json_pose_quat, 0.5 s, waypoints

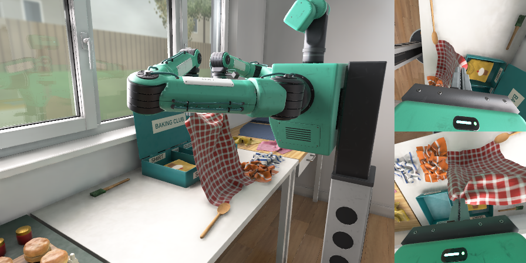R 459 -35 358, -1 0 -100, 0 100 0, 2. L 454 207 360, 0 0 -100, 100 0 0, 2. Base. Camera -171 1051 543, 56 -80 -24, -82 -57 0
{"right": {"position": [0.459, -0.035, 0.358], "rotation": [0.004, 0.002, -1.000, 0.001], "gripper": 0.002}, "left": {"position": [0.454, 0.207, 0.360], "rotation": [0.001, 0.706, 0.708, 0.000], "gripper": 0.002}, "base": [0.000, 0.000, 0.000]}

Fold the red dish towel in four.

{"right": {"rotation": [0.005, 0.002, -1.000, 0.001], "gripper": 0.000}, "left": {"gripper": 0.004}}
